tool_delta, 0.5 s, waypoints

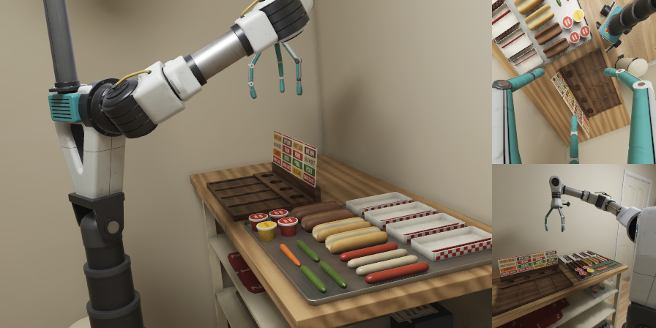R 83 139 1487, -1 100 1, -74 -1 67, 137, tips 0 -74 200, 65 38 200, -65 38 200. Base. Camera 504, -2 23 97, 100 10 0

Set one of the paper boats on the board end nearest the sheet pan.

R464403607497497478463t500518500i484491500m516491500 B500500500
